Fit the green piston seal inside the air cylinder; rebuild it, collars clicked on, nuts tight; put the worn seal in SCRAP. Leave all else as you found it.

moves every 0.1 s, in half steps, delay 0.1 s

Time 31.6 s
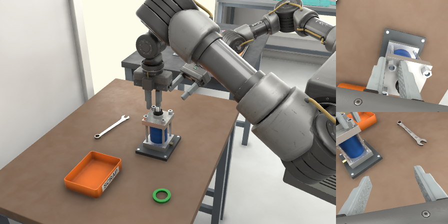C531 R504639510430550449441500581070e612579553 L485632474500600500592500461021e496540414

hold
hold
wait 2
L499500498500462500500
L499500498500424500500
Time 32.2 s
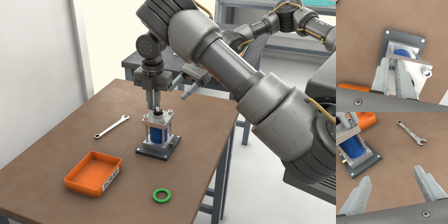C531 R504639510430550449441500581070e612579553 L485632474500600500592500461012e496540414

L499500498500396500500
L499500498500388500500
L499500498500380500500
L499500498500380500500
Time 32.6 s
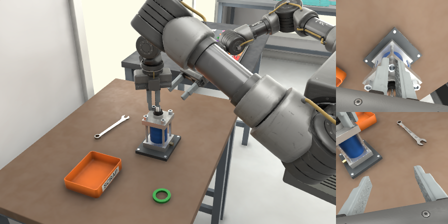C531 R504639511430550449441500581070e612579553 L485632474500600500599500514012e493544414

L500500500500378500500e490514497
L502498499500378500500e497504499
L502498499500380500500e499498498
L502498499500380500500e502494499
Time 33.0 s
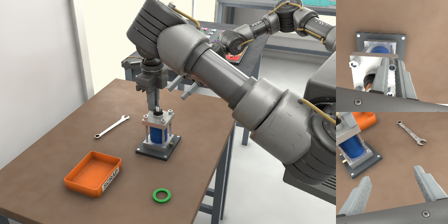C531 R504639510430550449441500581070e612579553 L485632474500600500545500589012e491548413

L502498499500380500500e502496499
L502498499500382500500e502498499
L500498500500380500500e500500500
L500496500500378500500e500500500
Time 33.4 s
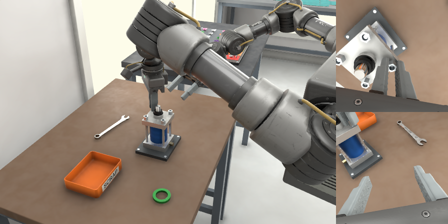C531 R504639510430550449441500581070e612579553 L485632474500600500464500593012e491547413

L500496500500380500500e502498499
L500496500500380500500e500500500
L500494500500380500500e503496501
L500494500500382500500e504492501
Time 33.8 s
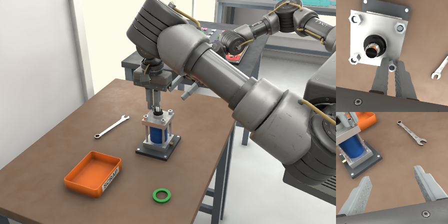C531 R504639510430550449441500581070e612579553 L485632474500600500406500534012e491548413

L500492500500386500500e504492501
L500492500500398500500
L500496500500436500500
hold
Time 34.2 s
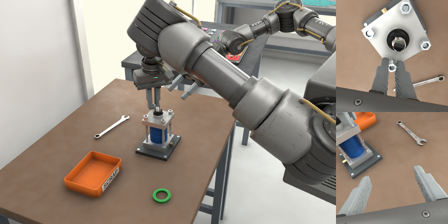C531 R504639510430550449441500581070e612579553 L485631474500600500406500465012e491547413

L499500498500496500500
hold
hold
L499472498500518500500e518466498
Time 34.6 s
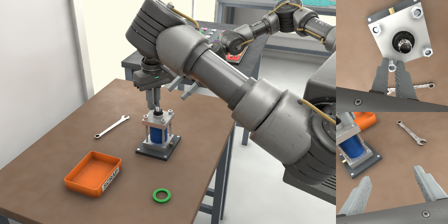C531 R504639510430550449441500581070e612579553 L485631474500600500415500447012e491548413

L497446491500540500500e528442488
L488430466500566500500
L480438437500588500500
L467468410500602500500
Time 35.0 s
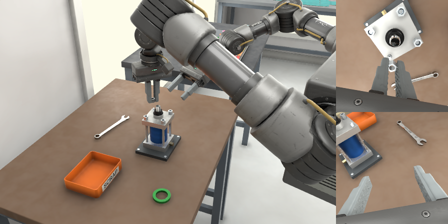C531 R504639511430550449441500581070e612579553 L484622471500600500405500470012e494539410

L461506393498610501500
L461540395498612501500e453506408
L465562406500614500500e444534418
L472582419500614500500e440560430
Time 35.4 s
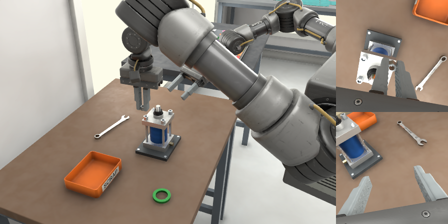C531 R504638510430550449441500581070e612579553 L477621451500600500410499544012e488534391

L476596430500616500500e447568444
L481606445498614501500e453576463
L484610459498612501500e456586477
L491604475500600500500e468578492
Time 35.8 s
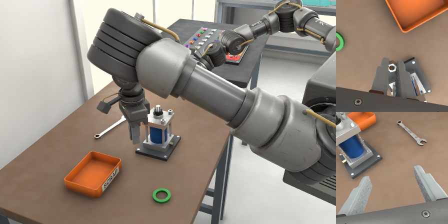C531 R504639510430550449441500581070e612579553 L473637438500600500460500592012e477547379

L496590489500582500500e477566500
L499568496501550502500e482560502
L500548500501520502500e487542500
L500526500e494522502
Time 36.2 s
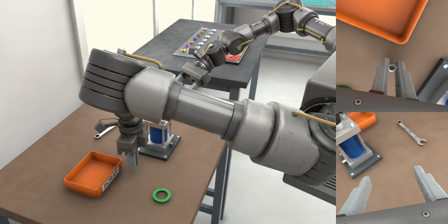C531 R504639510430550449441500581070e612579553 L471659433500600500526500597012e471562379

hold
hold
hold
L502502499499500498510
L502502499500500500509
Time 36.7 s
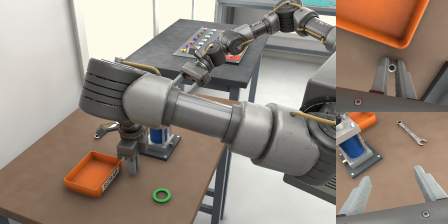C531 R504639510430550449441500581070e612579553 L471662433500600500527500596012e471564379

hold
L500500500
hold
hold
hold
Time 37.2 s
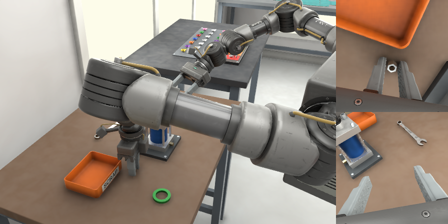C531 R504639510430550449441500581070e612579553 L471662433500600500527500596021e471564379

hold
L501476502500512500500
L503450503500530500500
L510430511500564500500
L519424517499590498500
